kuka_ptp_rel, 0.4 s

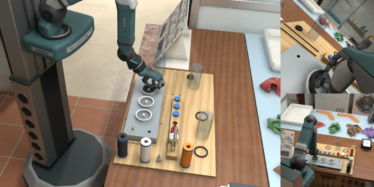R joints -12 49 132 -44 0, 496 112 66, 11 3 -99, 97 21 11, 0, tips 18 35 106, 20 52 108, 6 44 63. Torso joints 776. Base. Camera 923 -1009 1096, -31 68 -66, 90 43 3

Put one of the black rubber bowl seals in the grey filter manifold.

PTP_REL {A1 0.02, A2 0.94, A3 -0.16, A4 -0.75, A5 -0.01}
